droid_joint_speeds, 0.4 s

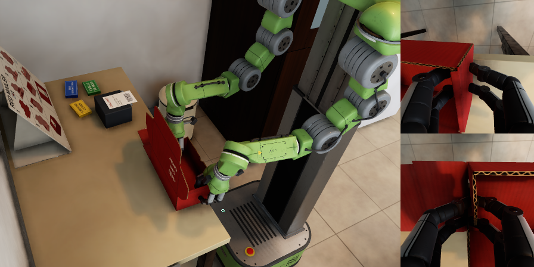R joints -10 -11 43 71 43 -121 -38, 485 -121 28, 9 3 -100, 0 100 3, 0, tips 18 2 142, 18 15 144, -18 7 143, -18 -7 142. L joints -4 -28 64 63 48 -109 -54, 469 114 40, 14 -24 -96, 8 97 -23, 3, tips 19 8 142, 18 -11 142, -18 -11 143, -18 8 142. Torso joints 785. Base. Camera 937 716 1062, -41 -59 -70, -87 47 11

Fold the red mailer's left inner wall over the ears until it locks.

[0.00, 0.00, 0.02, 0.00, 0.01, -0.02, 0.01, 1.00, -0.001, -0.009, 0.004, 0.000, 0.009, 0.003, 0.000, 0.007, 0.004, 0.000, -0.008, 0.002, 0.00, 0.02, -0.01, -0.02, 0.00, 0.00, 0.01, 1.00, 0.000, 0.000, 0.000, 0.000, 0.000, 0.000, 0.000, 0.000, 0.000, 0.000, 0.000, 0.000, -0.001, 0.000, 0.000, 0.000]
